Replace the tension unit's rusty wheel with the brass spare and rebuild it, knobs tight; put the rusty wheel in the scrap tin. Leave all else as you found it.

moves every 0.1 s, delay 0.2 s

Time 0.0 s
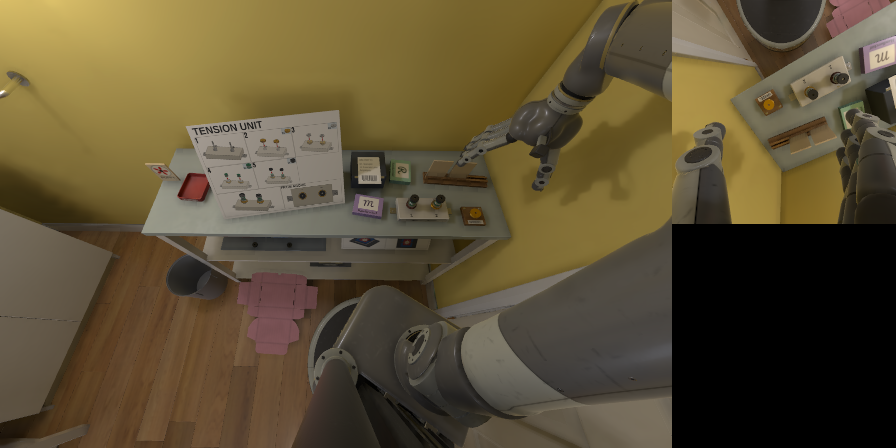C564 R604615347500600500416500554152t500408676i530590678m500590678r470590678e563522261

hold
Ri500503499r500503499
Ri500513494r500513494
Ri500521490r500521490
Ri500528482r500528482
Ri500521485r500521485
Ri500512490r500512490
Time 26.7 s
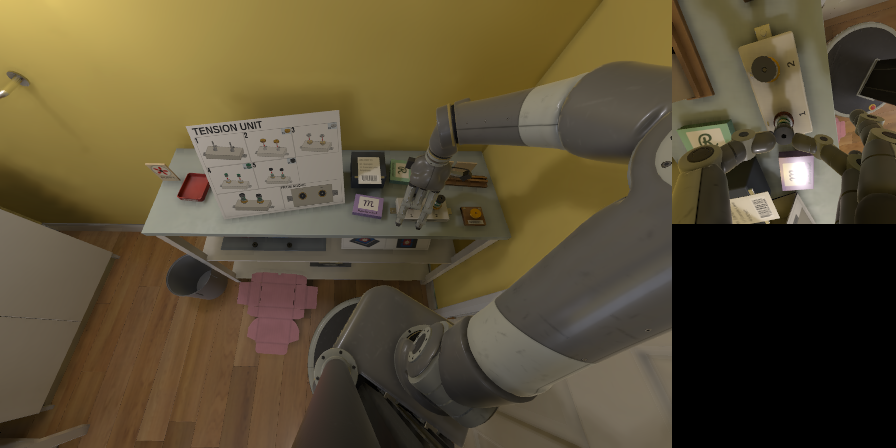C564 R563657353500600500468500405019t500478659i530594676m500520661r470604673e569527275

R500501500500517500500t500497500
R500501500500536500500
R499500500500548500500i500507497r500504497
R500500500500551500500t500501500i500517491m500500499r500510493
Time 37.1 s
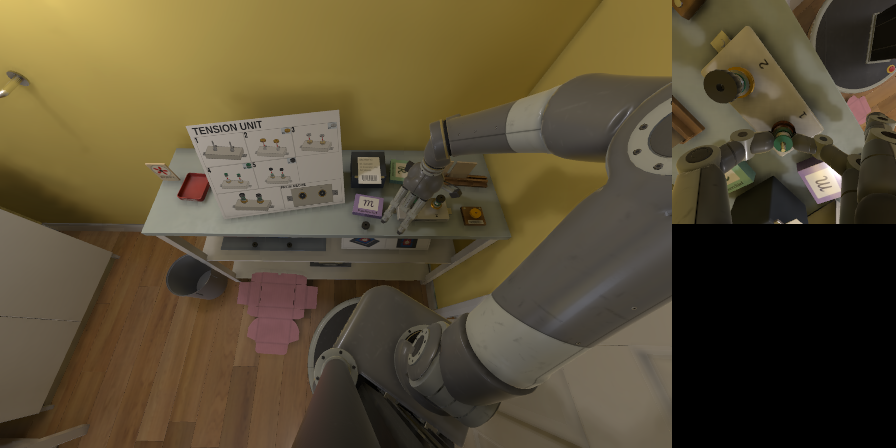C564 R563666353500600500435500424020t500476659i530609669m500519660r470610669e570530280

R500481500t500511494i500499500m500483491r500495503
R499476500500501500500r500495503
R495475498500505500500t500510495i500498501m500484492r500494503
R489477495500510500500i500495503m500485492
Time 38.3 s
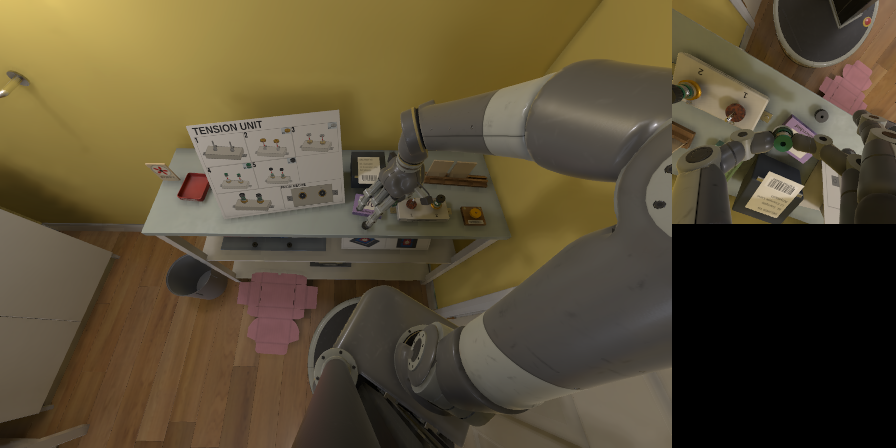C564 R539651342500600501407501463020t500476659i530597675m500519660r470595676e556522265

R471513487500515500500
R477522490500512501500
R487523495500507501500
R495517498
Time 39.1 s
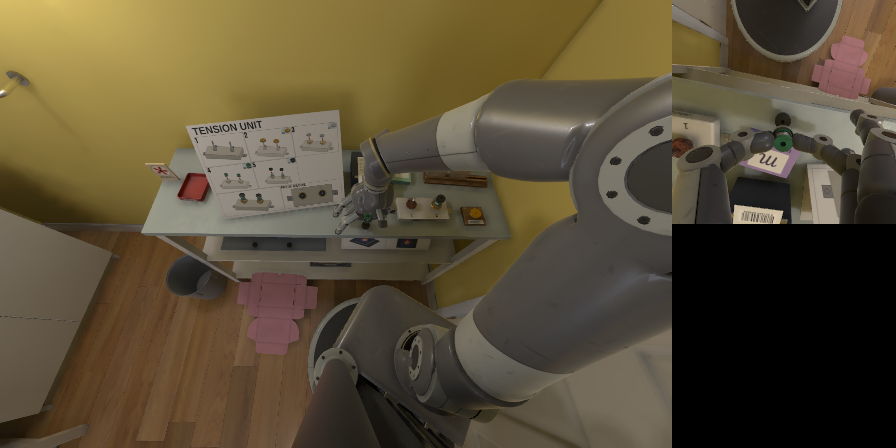C564 R524662336500600500401500486020t500476659i530595676m500519660r470594676e553524271

R500505500
R500510500
R501515501
R501517501
R500515500
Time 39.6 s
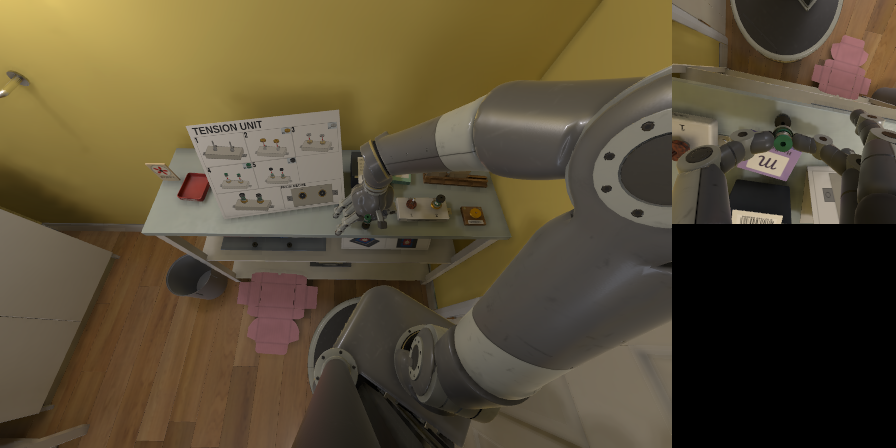C564 R524665336500600500401500486020t500476659i530595676m500519660r470594676e554525275

R500512499
R500509500
R500506500t500507497m500489495
Rt500502499m500496498
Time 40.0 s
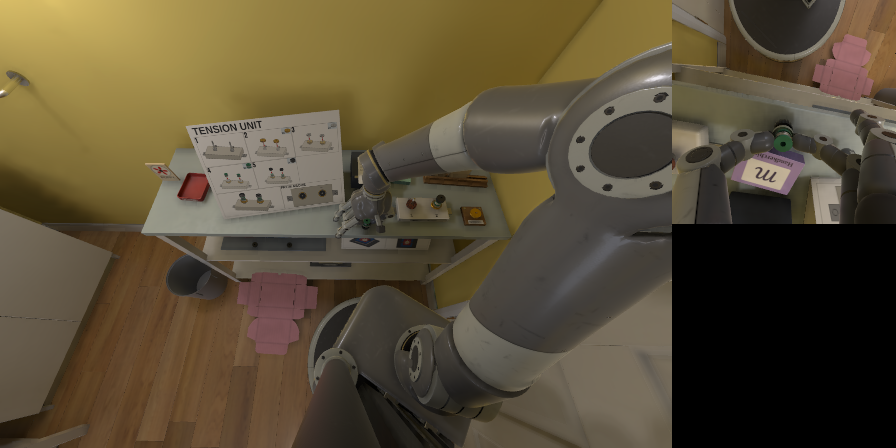C564 R525671336500600500401500486020t500476659i530595676m500519660r470594676e554527280

Rt500499500m500501500
Rt500498500m500502500
Rt500496500m500504500
Rt500495500m500505500
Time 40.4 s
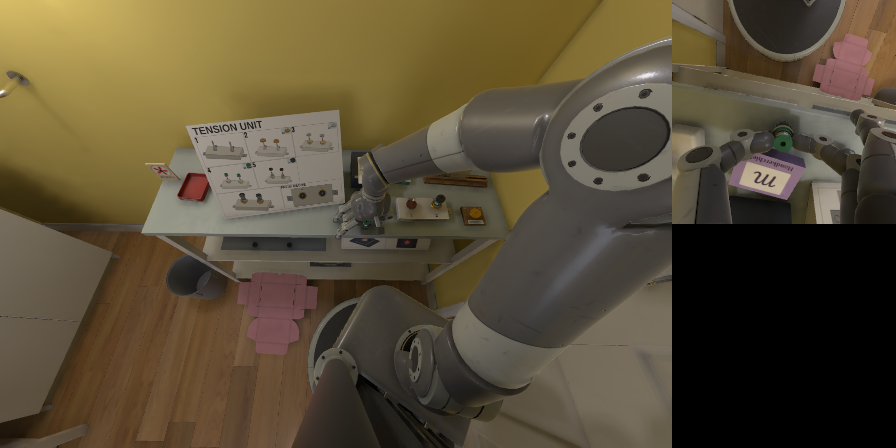C564 R524672336500600500401500486020t500476659i530595676m500519660r470594676e554527280

Ri500514493m500505500r500514493
Rt500498500i500520489r500517491
Ri500520488r500521488
Ri500516489r500518488
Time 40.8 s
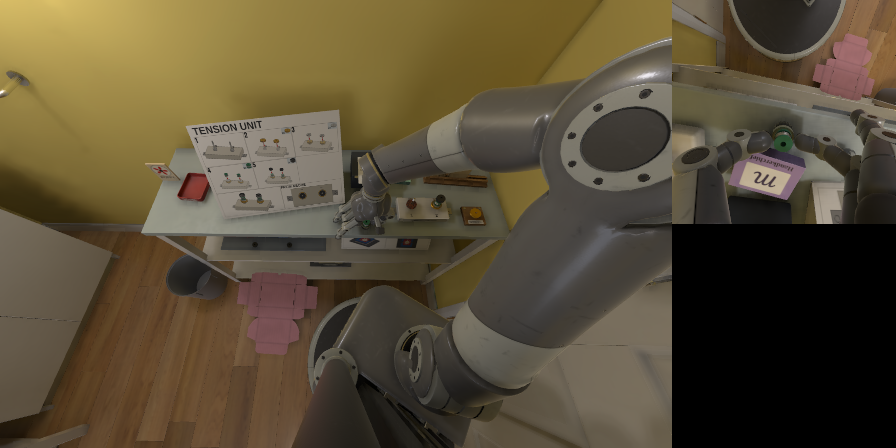C564 R525672336500600500401500486029t500472658i530597675m500524660r470596675e554527280

Rt500501500i500512491r500514490
Ri500508493r500508493
Ri500504496r500504496
Rr500504497
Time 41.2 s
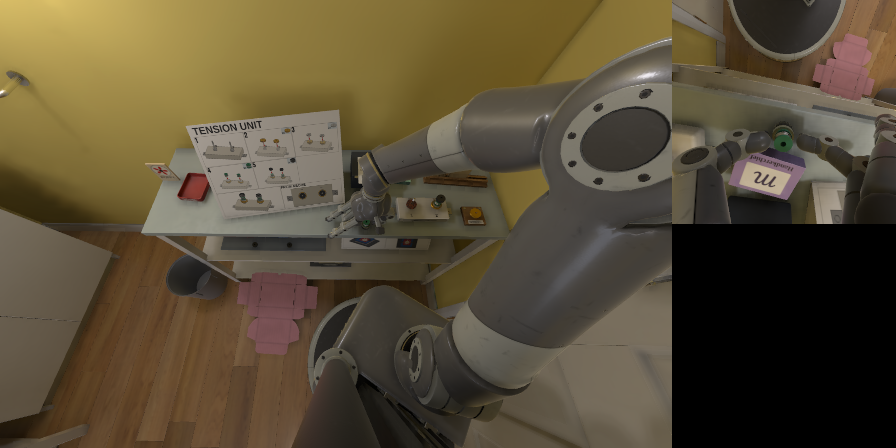C564 R525672336500600500401500486031t500472658i530622660m500526660r470622660e554527280

Ri500505496r500503497
Rt500498500i500505496m500502500r500504496
R500495500r500502498
R500488500i500503497
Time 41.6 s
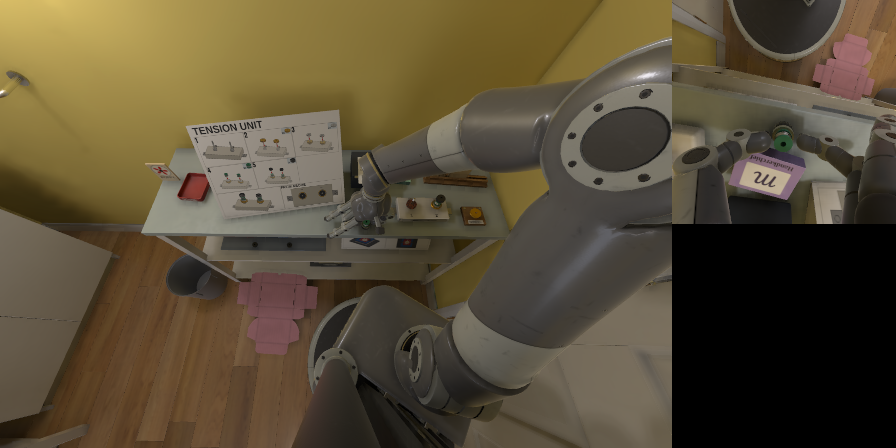C564 R525672336500600500401500486030t500472658i530621661m500526660r470623658e554527280

R501477500
R503468500500498500500
R507467503500492500500
R512471506499486500500
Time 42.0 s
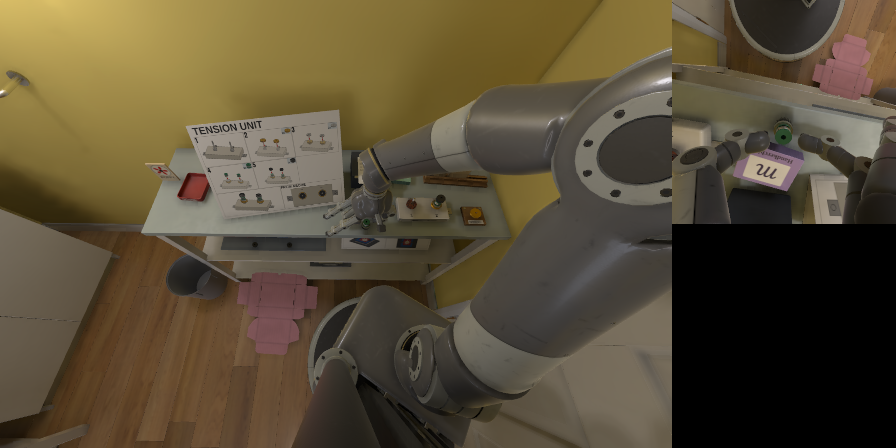C564 R525665336500600501401500486034t500470658i530624657m500527661r470625657e553524272

R520478509499483500500
R526484511499482500500
R530491512499482500500
R531496513500483500500
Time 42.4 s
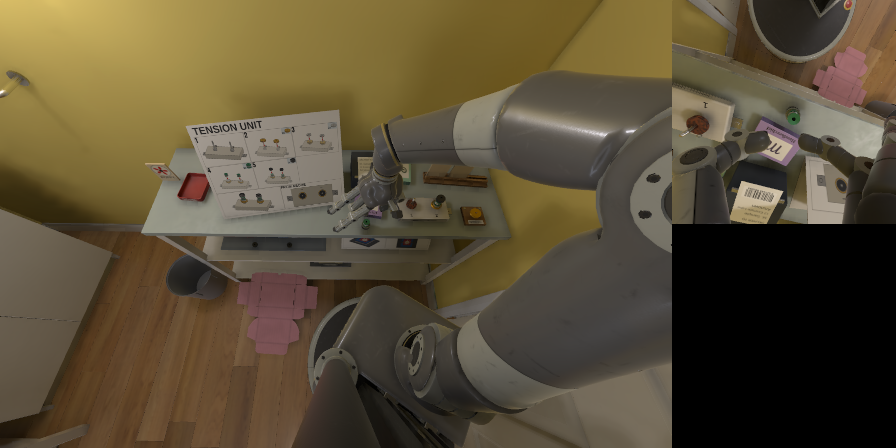C564 R532653339500600500406500465034t500470658i530625657m500528661r470625657e555522266

R531499513500483499500
R531500513500482499500
R531500514500482500500
R531501513500484500500
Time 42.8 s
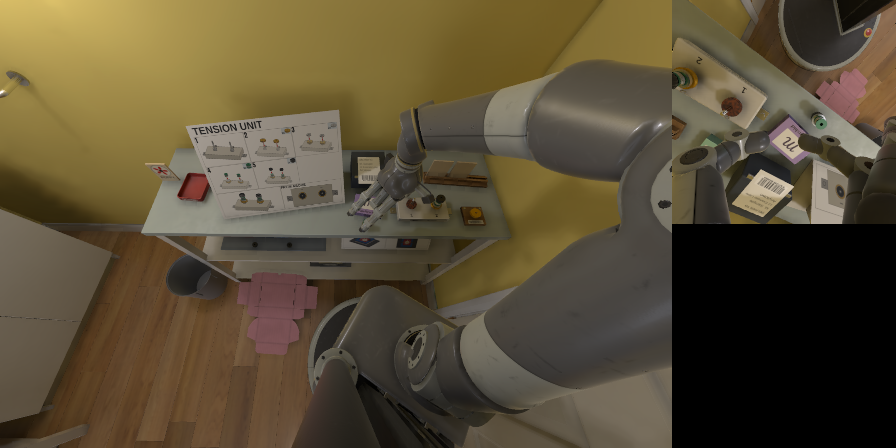C564 R545651345500600500420500441034t500470658i530625657m500528661r470625657e560523268

R530502512500489500500
R528504512501494499500
R521513509
R512523505e508507516
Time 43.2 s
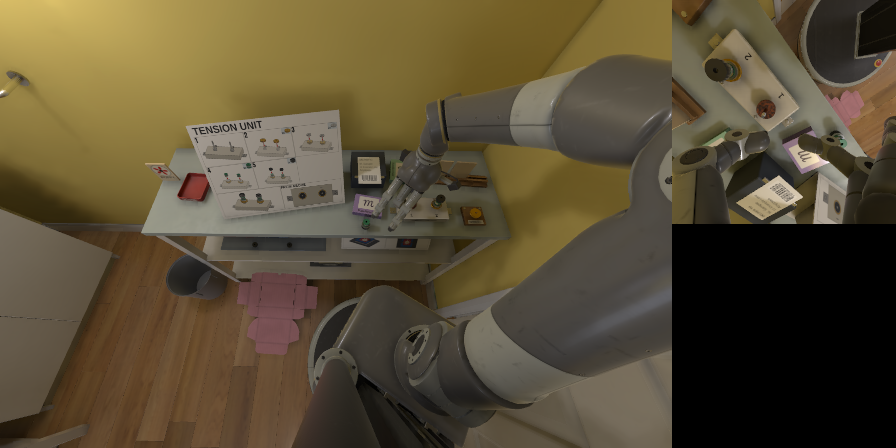C564 R557652350499600499433499426034t500470658i530625657m500528661r470625657e565525271

R505527502500500500500e506508517
R501525500
R500520499
R500515499
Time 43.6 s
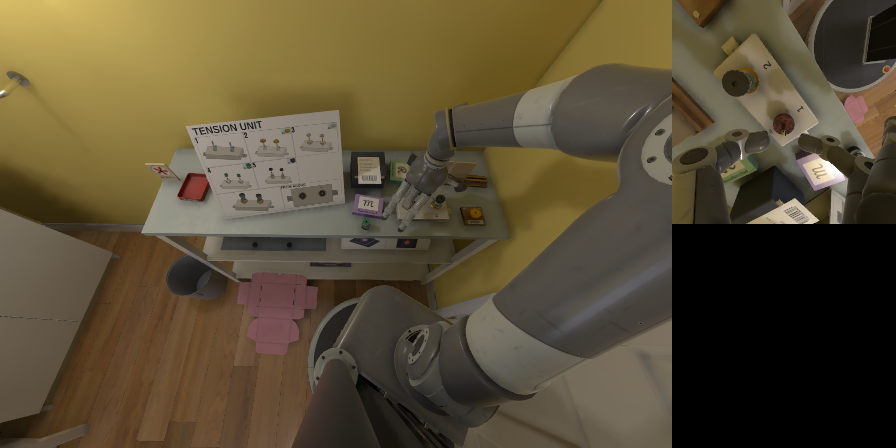C564 R563660353500600499435499424034t500470658i530625657m500528661r470625657e569528277

R499508499
R499502500
hold
Rt500505500m500495500
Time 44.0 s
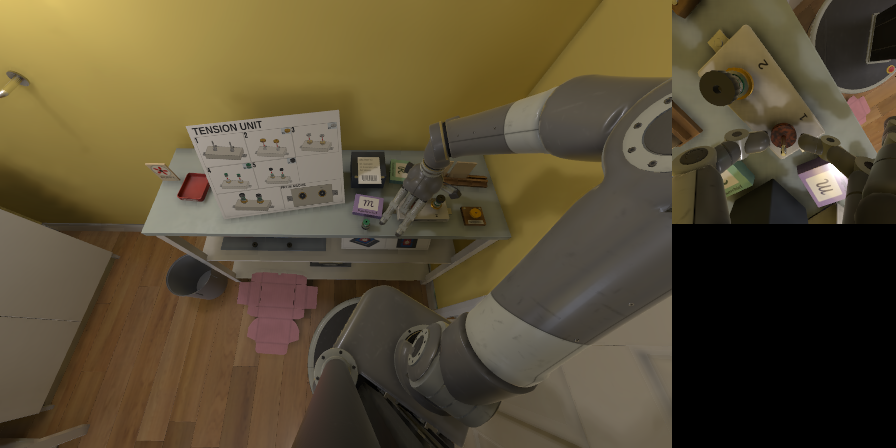C564 R563667352500600500435500424034t500470658i530625657m500528661r470625657e571530281

Rt500506500
Rm500494500
Rt500504499m500495499
Rt500501498i500499501m500495497r500499501
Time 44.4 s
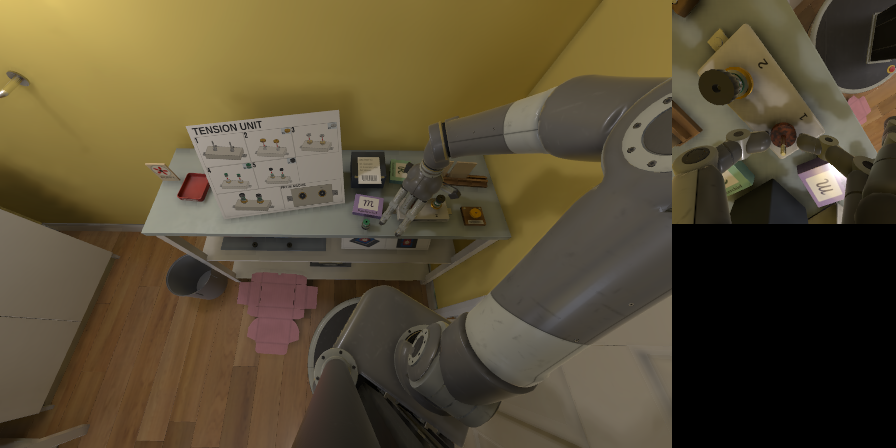C564 R563667353500600500435500424026t500474658i530625657m500524661r470625657e570530281

Rt500508495i500493506m500485492r500493506
Rt500513492m500477487
Rt500514492i500493506m500477487r500493506
Rt500515492i500492506m500476487r500492506
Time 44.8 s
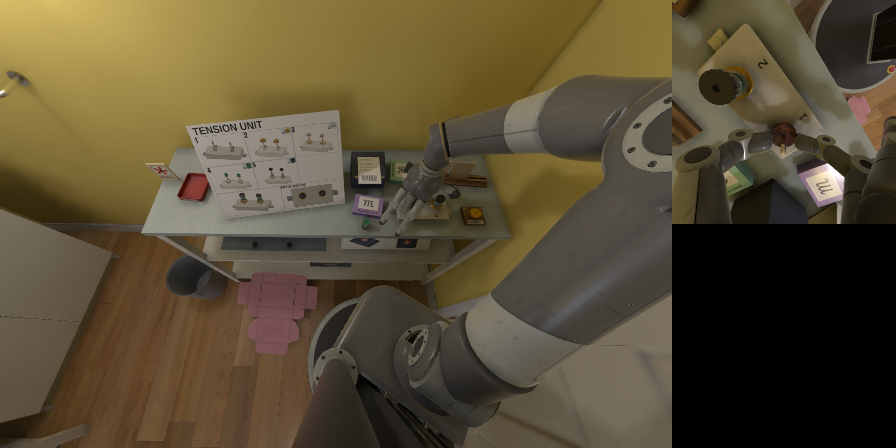C564 R563667353500600500435500424025t500474658i530622659m500522660r470622659e570530281

Ri500492506m500477488r500492506
Rt500514492i500492506m500479489r500492506
Rt500513493i500492505m500480490r500492505
Ri500492505m500481490r500492505
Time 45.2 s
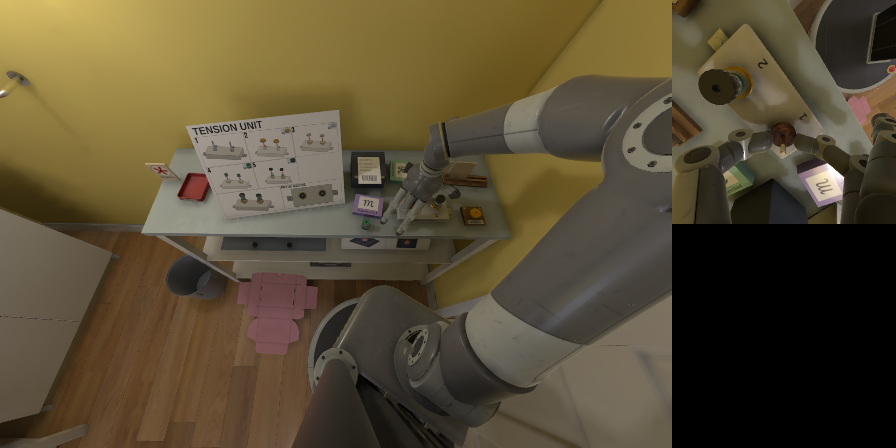C564 R563667353500600500435500424025t500474659i530613667m500522660r470613666e570530281

R501499500t500512493i500493504m500482491r500492505
R501495500t500511494i500493504m500482492r500492504
R500488500i500494503m500483492r500494503
R500481500i500495503
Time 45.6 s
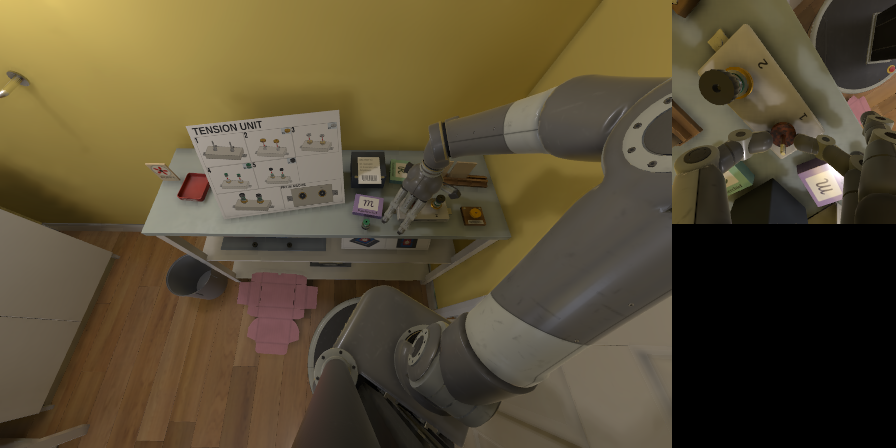C564 R563667353500600500435500424025t500474659i530604672m500522660r470604672e570530281

R500476500i500496502m500484492r500496502
R498472499t500510494i500497501r500496502
R494472498t500510495m500485493
R485478496i500498500r500497501
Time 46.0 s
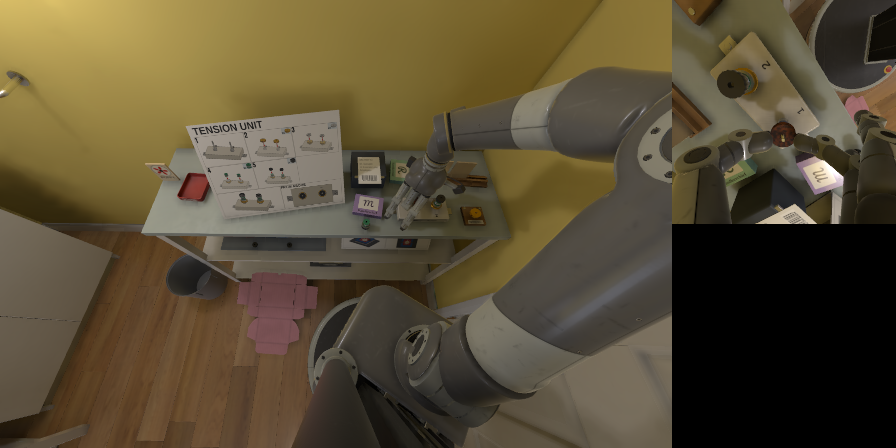C564 R563659353500600500435500424024t500474659i530599675m500522660r470599675e568528276

R474486494i500498501
R463494490501502502500m500486493
R456498488502505503500t500509495
R452500486502506504500
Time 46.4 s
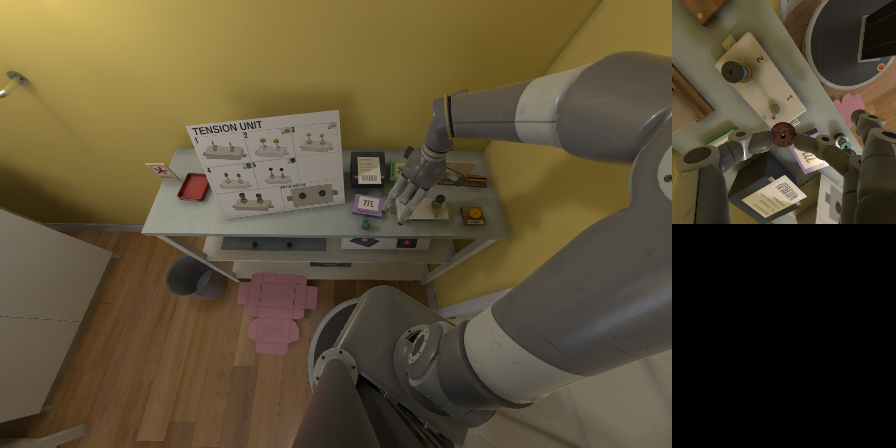C564 R556650351500600500435500424024t500474659i530596676m500522661r470594676e563524270

R450500486503505505500
R450500487504505505500
R451499486503506505500
R451500486503506505500
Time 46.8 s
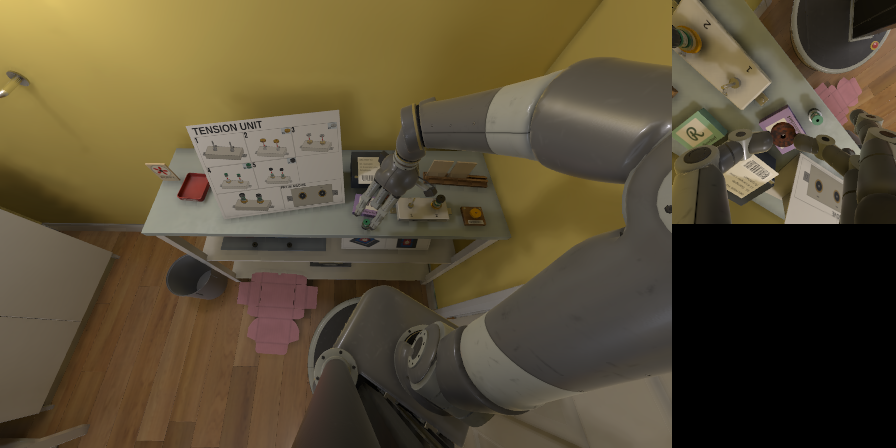C564 R533650344494600505428499430024t500474659i530595677m500522660r470594677e555521263

R450500486504505505500
R450500487504505505500
R450500487504506505500
R450500489504506505500
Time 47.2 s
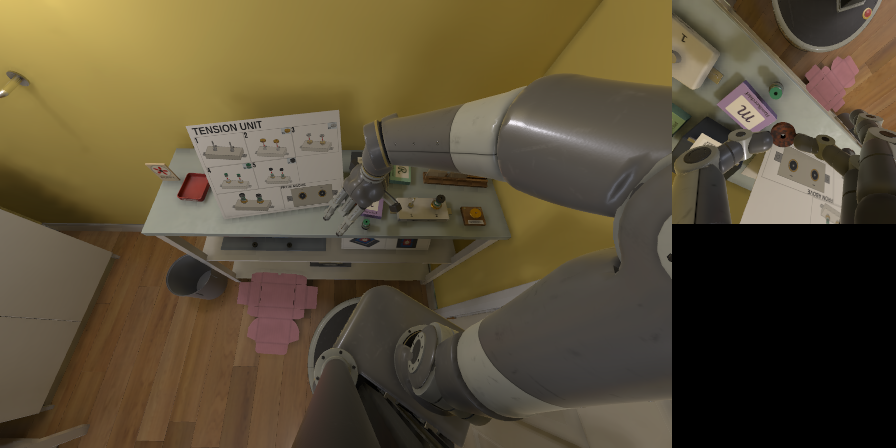C564 R511650338489599511422498437024t500474659i530595677m500522660r470594677e550520259

R449500489504505505500
R449500490504505505500
R449500491504505505500
R449500492504505505500
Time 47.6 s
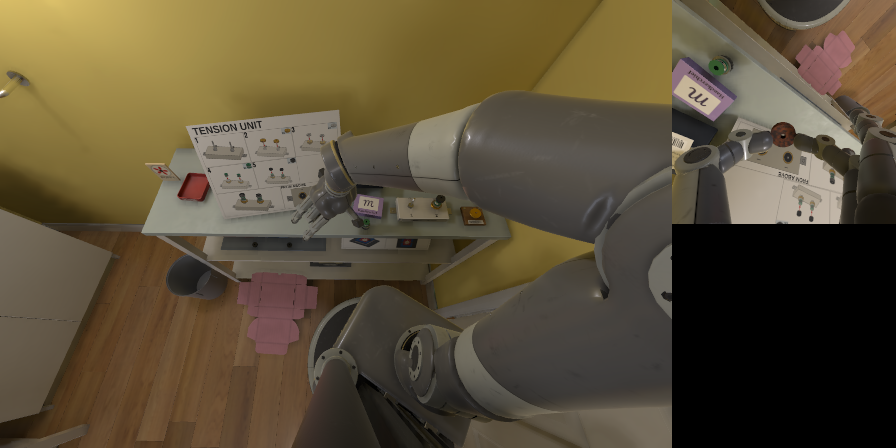C564 R491650334484597518418497443024t500474659i530595677m500522660r470594677e547520259

R448501493504506504500
R448501493505506504500
R448500494505505504500
R449500495505505504500
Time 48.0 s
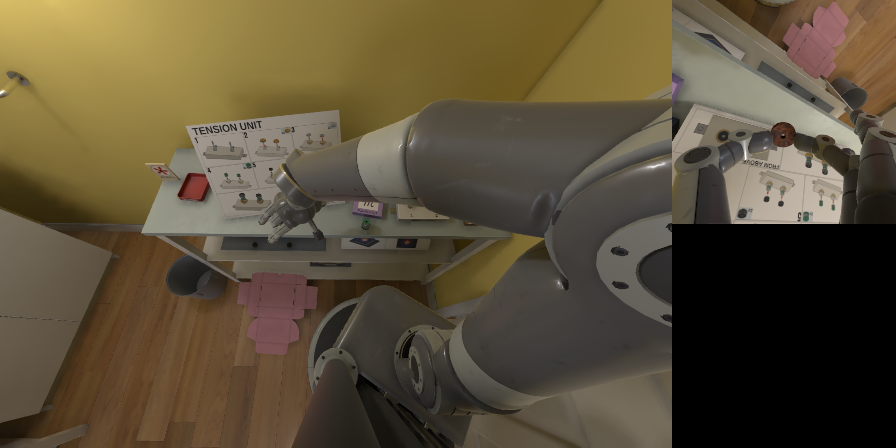C564 R466650330480594526413495452024t500474659i530595677m500522660r470594676e539522266

R448500496505506504500
R448501497506506504500
R448500497506505503500
R448500497506505503500
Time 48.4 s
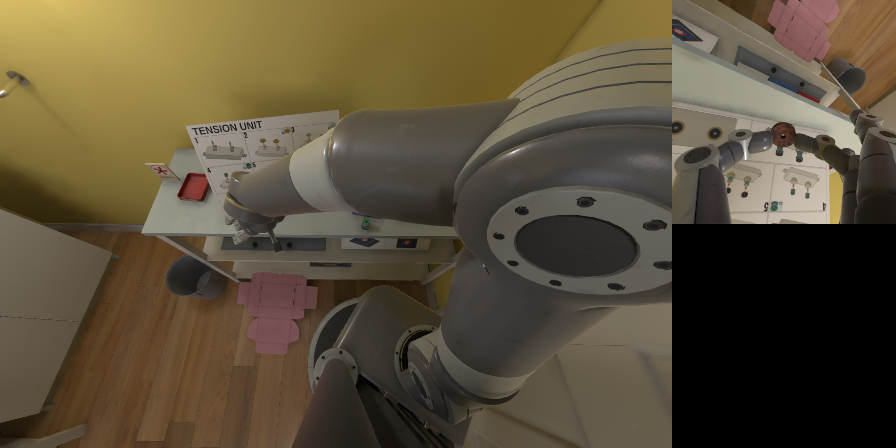C564 R443650328477591534409493459024t500474659i530595677m500522660r470594676e526526271

R448500498505505503500
R448501498504504503500
R449500498503503502500
R448500498
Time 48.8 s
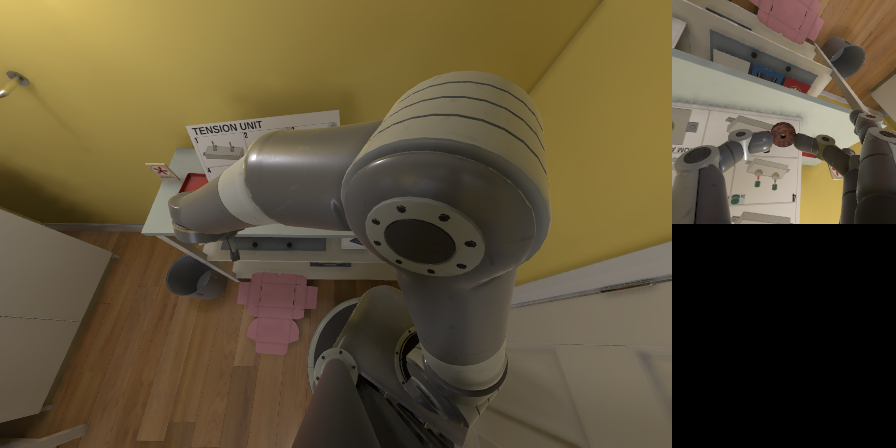C564 R420650327477588542406492466024t500474659i530595677m500522660r470594676e511533274

R448500499
R450501503
R451500507
R454500513
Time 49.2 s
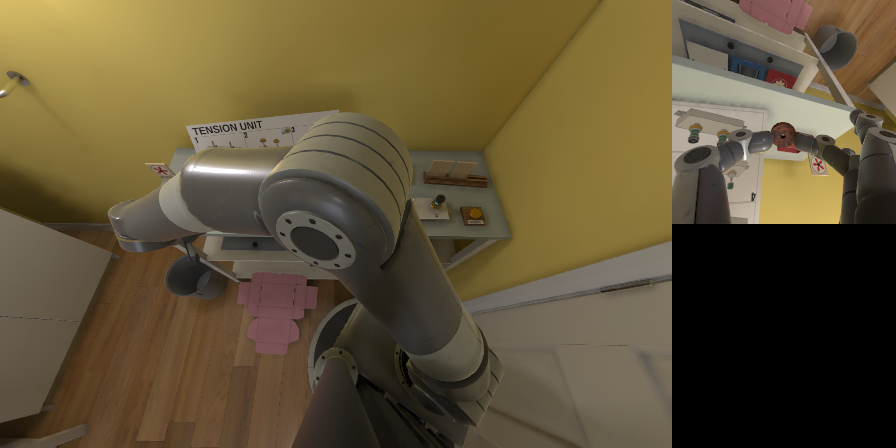C564 R397651326477587544406491468024t500474659i530595677m500522660r470594676e495544278

R458501519
R466501527
R472501532
R480501537
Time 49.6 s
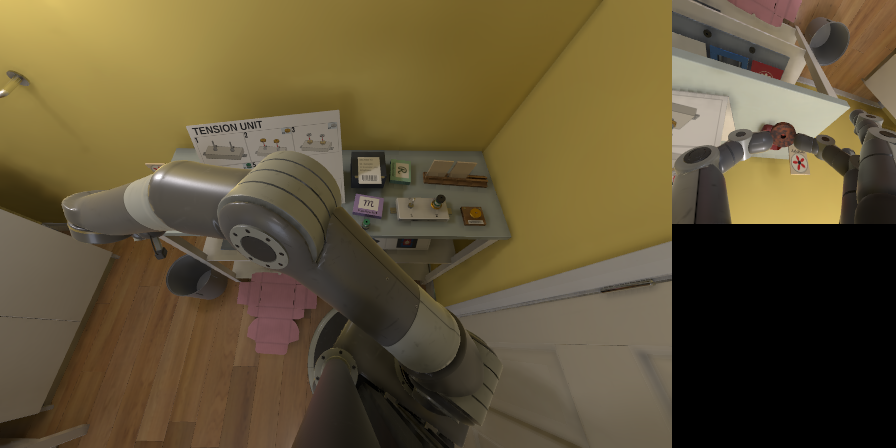C564 R377651332478587544406492468024t500474659i530595677m500522660r470594676e482559282

R486501538
R491501539
R494501537
R497500529
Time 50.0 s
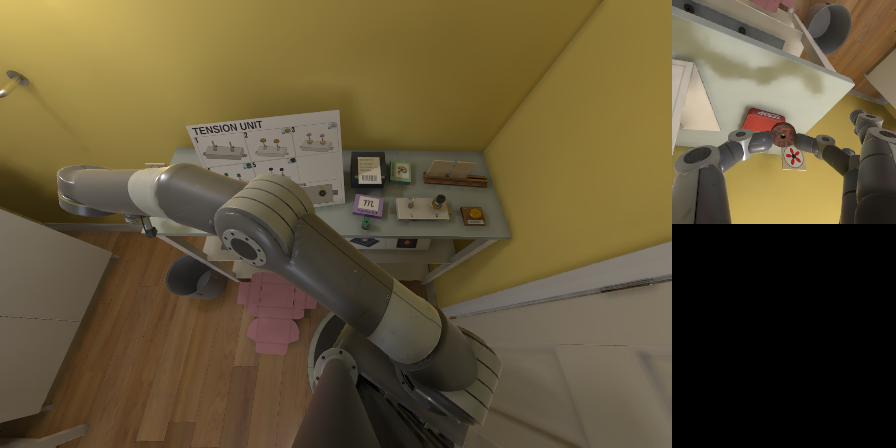C564 R369652348477587544406492468024t500474659i530595677m500522660r470594676e476574287

R499500520
R500499510
hold
R500499500501500500500
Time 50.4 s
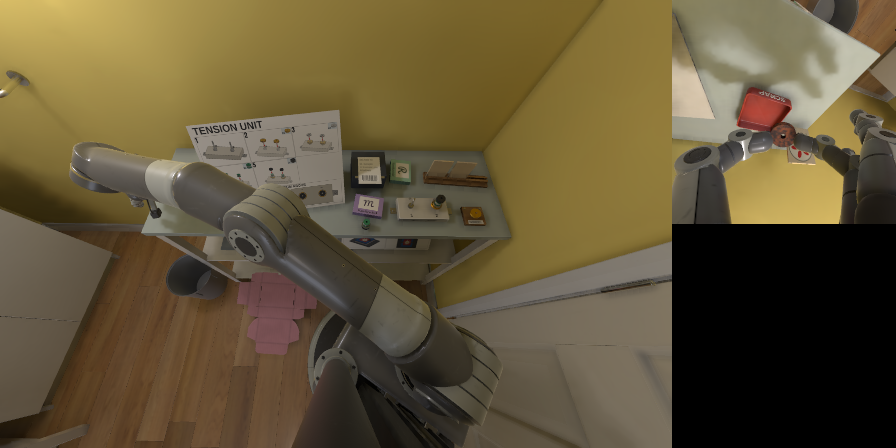C564 R368652359477587544406491468024t500474659i530595677m500522660r470594676e474581290

hold
R500501500
R501504504
R502509510
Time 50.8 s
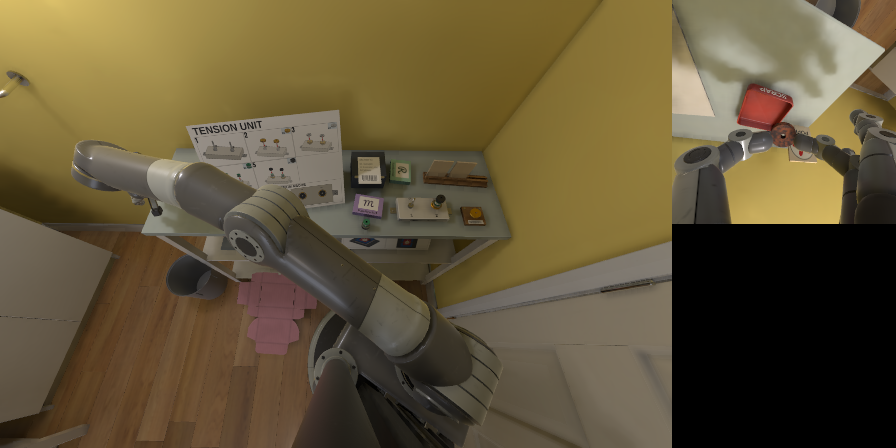C564 R368652359477586545406492468024t500474659i530595677m500522660r470594676e474581290

R504514517
R505518521
R505519520
R504519516
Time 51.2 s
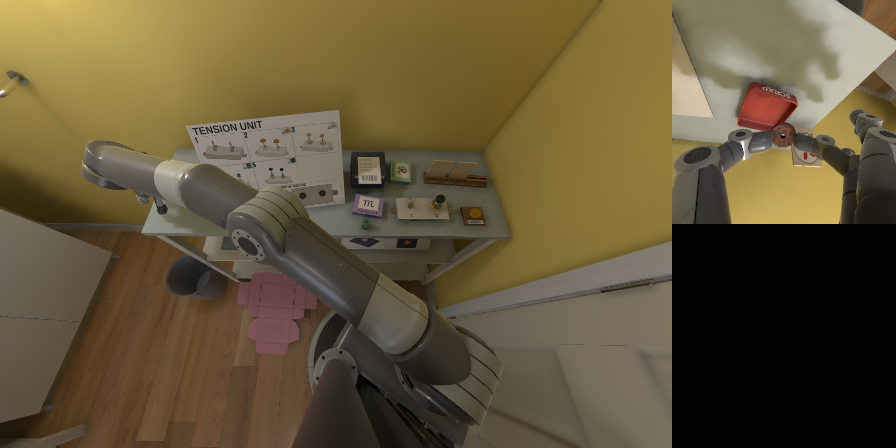C564 R369657365477587545406492468024t500474659i530595677m500522660r470594676e473587293

R503519509
R502519504
R502515501
R501511501t500507496m500490495
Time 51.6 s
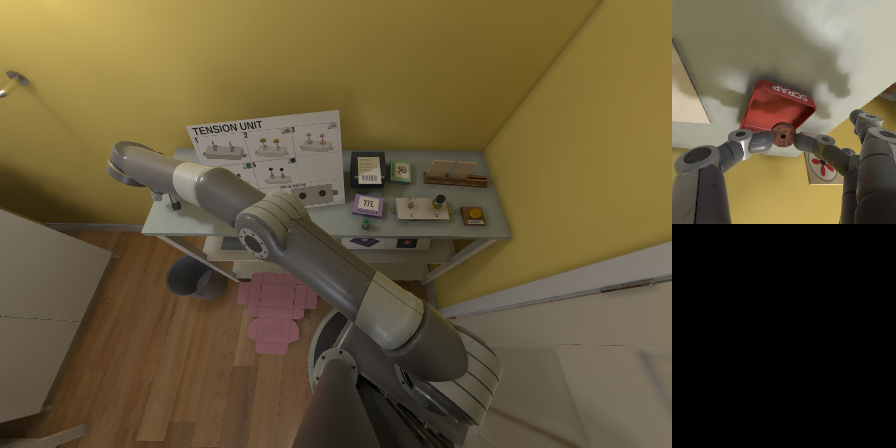C564 R370666371477587544406492468024t500474659i530595677m500522660r470594676e473593295

Rt500502499m500496499
Rt500499500m500501500
Rt500497500m500502500
Rm500503500
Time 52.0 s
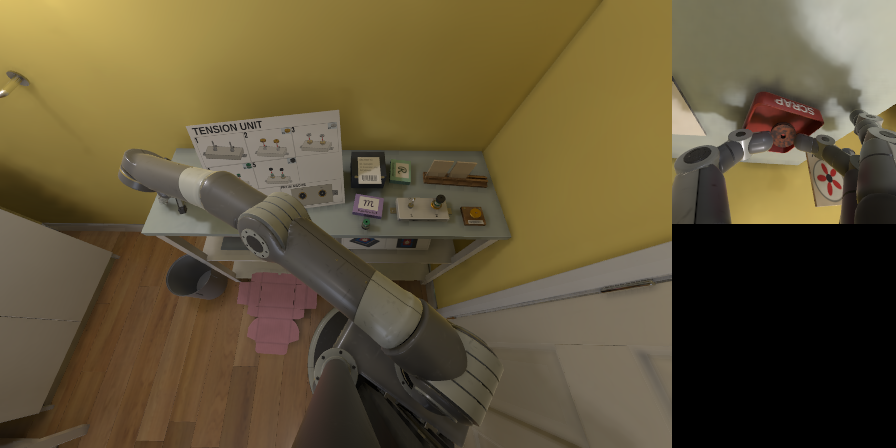C564 R371670371477587545406492468025t500474658i530595677m500522661r470594676e473594295

Rt500498500i500509496m500503500r500509496
Ri500517491r500519490
Rt500501500i500521487r500520488
Ri500519487r500516489
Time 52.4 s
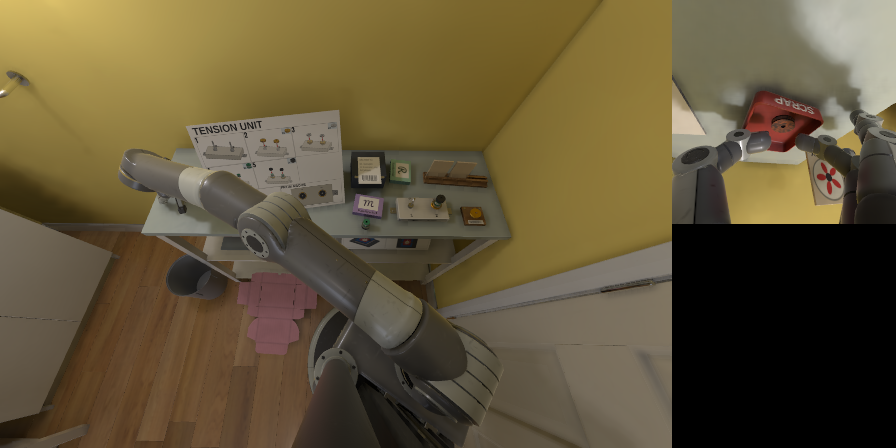C564 R370670371477586545406492468029t500472658i530599675m500525661r470598675e473594295

Rr500513490
Ri500509492r500510492
Ri500505495r500507494
Rr500504497
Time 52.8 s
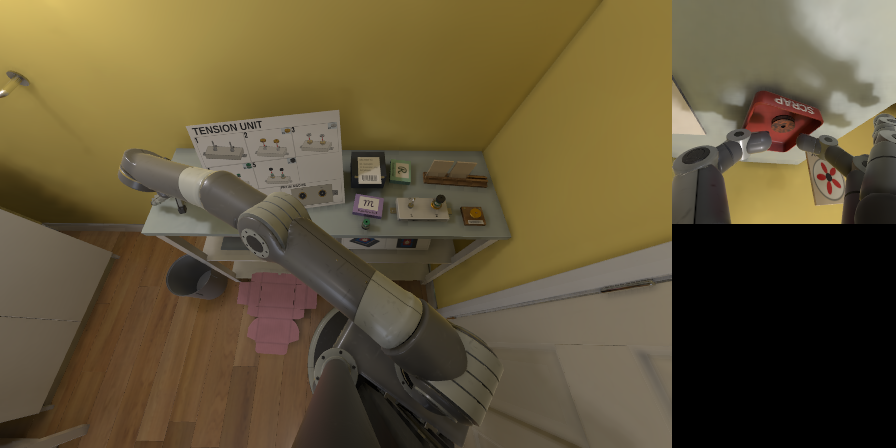C564 R370670371477586545406492468029t500473658i530620661m500525661r470619662e473594296

R500499499i500503498
R500494499
R499488497
R497479493
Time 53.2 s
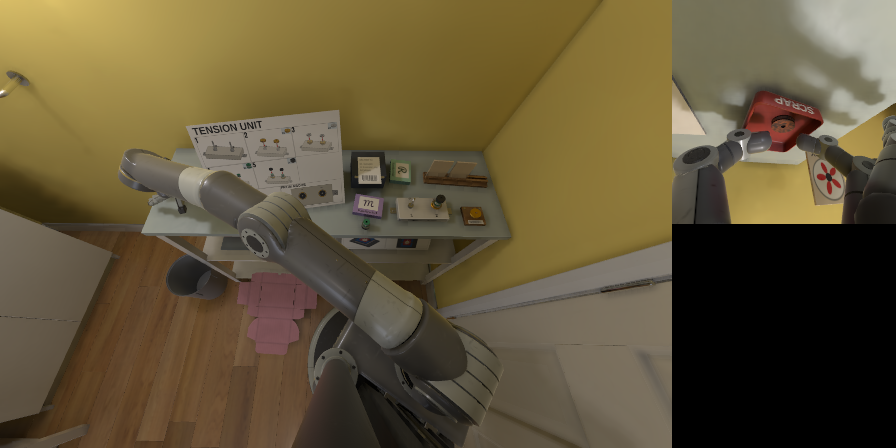C564 R370669371477586545406492468029t500473658i530625657m500525661r470625657e473593295

R496475486
R496477477
R498484468
R499488459
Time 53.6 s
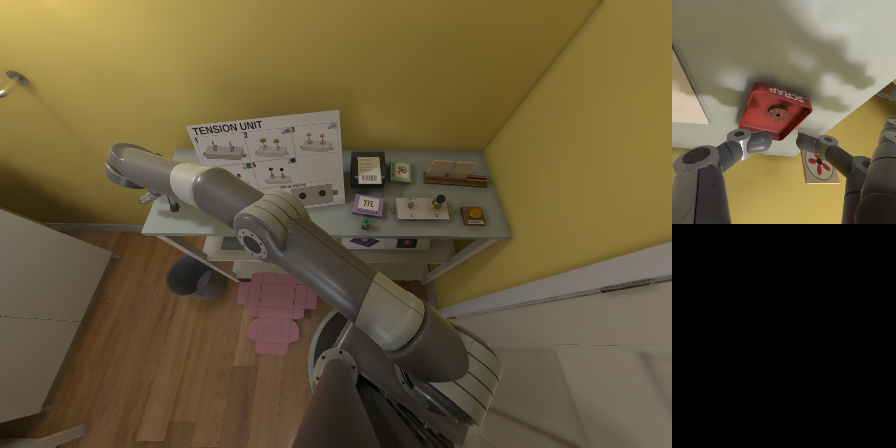C564 R369661368477586545406491468029t500473658i530625657m500525661r470625657e473589293

R499489452
R503489448
R509489449e512464484
R520489454
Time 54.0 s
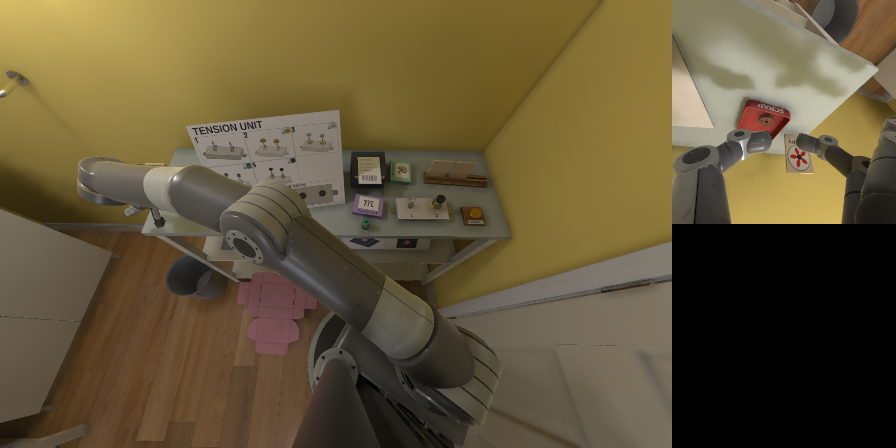C564 R368655348476586545406491467029t500473658i530625657m500525661r470625657e476570285

R531490461
R542493472
R549495483
R553497493497498498500
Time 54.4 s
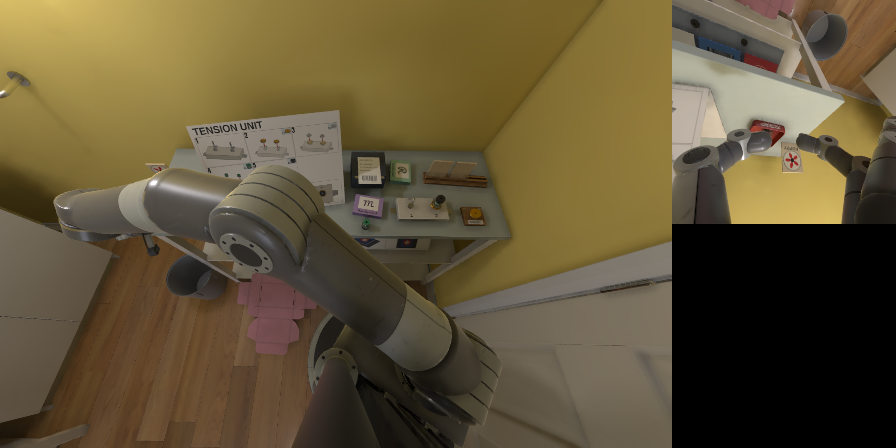C564 R379651329476586545406491467029t500473658i530625657m500525661r470625657e487552279

R554499500494496497500
R555499504493495496500
R554499505493495496500
R554499504493495495500
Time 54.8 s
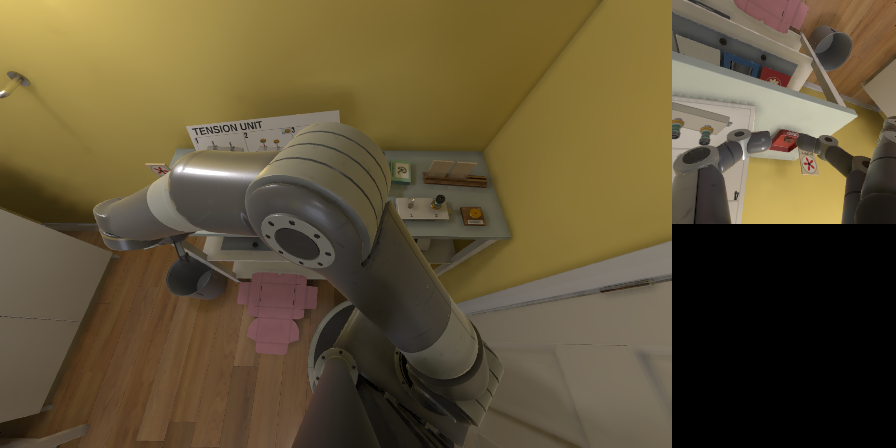C564 R402650326476588540407491464029t500473658i530625657m500525661r470625657e504539279

R554499504493495495500
R553499505494495496500
R553499505494495496500t500496499m500503499
R553499504493495495500
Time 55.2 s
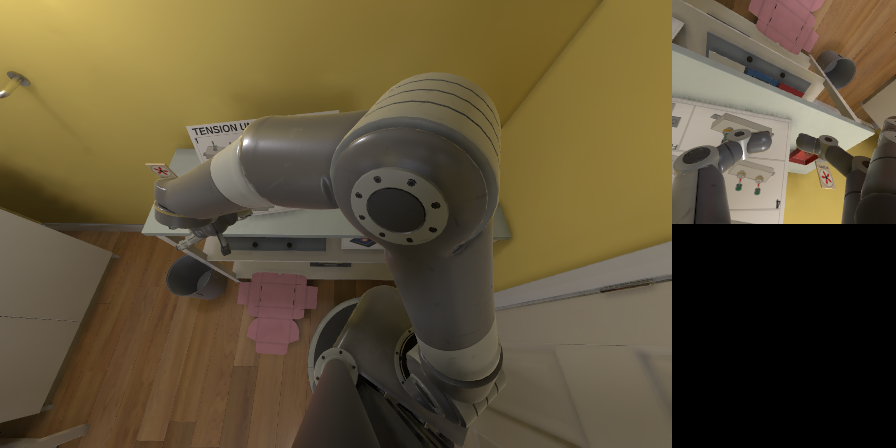C564 R426650327478593531410493457029t500473658i530625657m500525661r470625657e521531278

R554499505493495495500t500497500
R554499505494494495500
R553499505494494495500
R553499505494495495500
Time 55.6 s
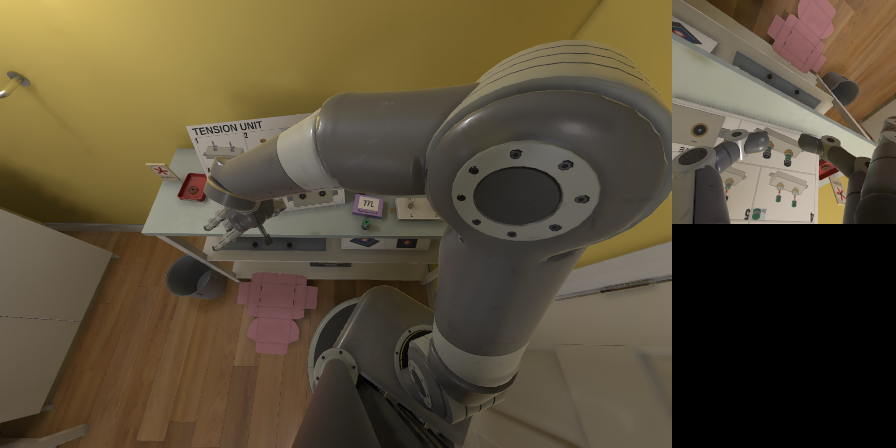C564 R449650328482596521413495450035t500470658i530625657m500528660r470624657e535526275

R553499506494495495500
R553499506494495495500
R552499506494495495500
R553499506495494494500
